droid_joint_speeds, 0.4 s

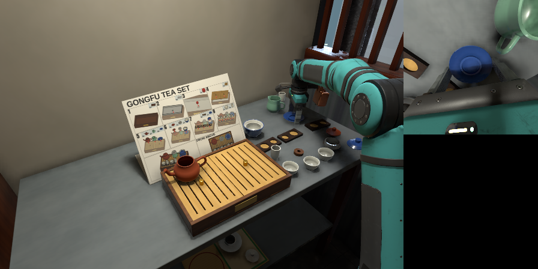R joints 27 25 81 0 73 90, 810 -379 818, 1 0 -100, 89 -45 0, 92. Camera 76 397 1425, 76 -32 -57, -42 -90 -6

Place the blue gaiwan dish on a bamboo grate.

[0.00, -0.02, -0.07, 0.00, 0.09, 0.00, 0.21]
